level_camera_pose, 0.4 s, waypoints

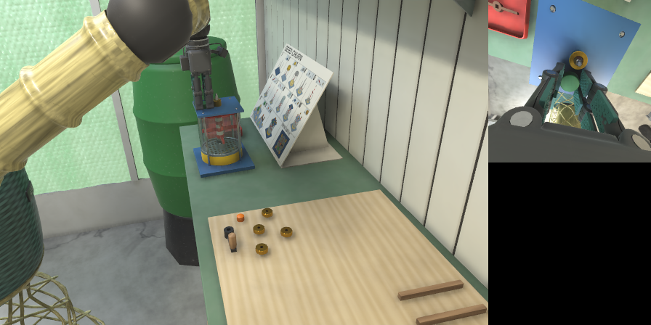R -137 357 1049, 0 100 0, 23 1 -97, 27. Base. Camera 555, -3 47 88, 100 6 0
R466589512500600500523501403027 B500500500

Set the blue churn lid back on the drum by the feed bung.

R466591512500600501523501403000
